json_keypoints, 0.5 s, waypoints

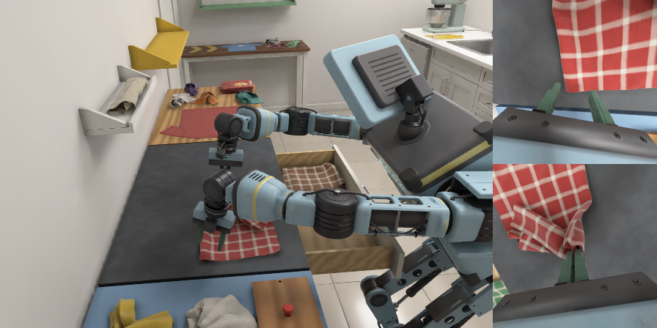R 667 -199 911, 14 15 -98, 99 -4 14, 3. L 718 43 860, 21 -10 -97, -92 33 -23, 53. Base. Camera 658 977 1600, -5 -88 -46, -100 8 -4
{"right": {"points": [650.0, -218.0, 1028.2, 655.5, -199.0, 909.3, 678.5, -199.9, 912.5]}, "left": {"points": [693.4, 54.4, 976.4, 684.7, 54.7, 851.3, 751.6, 30.4, 867.9]}, "base": [0.0, 0.0, 0.000]}

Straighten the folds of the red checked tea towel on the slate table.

{"right": {"points": [650.0, -218.0, 1028.2, 656.9, -199.1, 909.5, 677.1, -199.9, 912.3]}, "left": {"points": [696.5, 48.8, 971.2, 701.8, 72.3, 848.1, 745.2, 14.8, 860.7]}, "base": [0.1, -0.1, 0.000]}
